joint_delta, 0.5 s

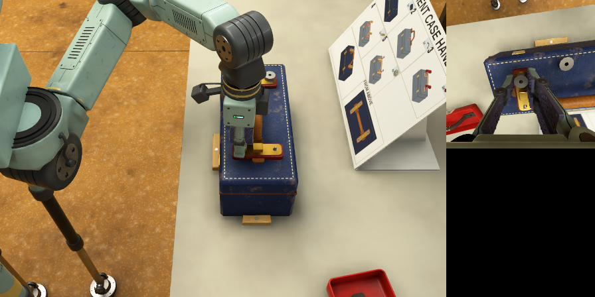R joints -68 107 64 120 62 103 133, 590 20 963, 0 0 -100, 22 98 0, 22. Torso joints 577. Base. Camera 521 -524 1639, 4 62 -78, 100 -8 -1

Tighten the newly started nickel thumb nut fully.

R477549524499474453267515 B500500500
